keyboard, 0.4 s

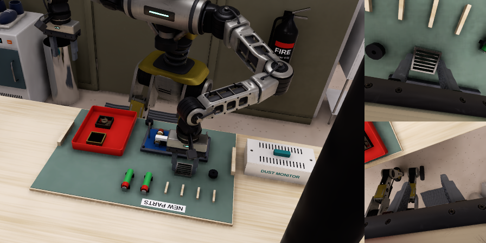R -353 591 1081, 0 100 0, -97 0 24, 60. L 69 749 735, 0 100 0, -99 0 15, 49. Camera 1614, 5 62 79, 100 -8 0

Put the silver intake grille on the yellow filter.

L> r9 x4
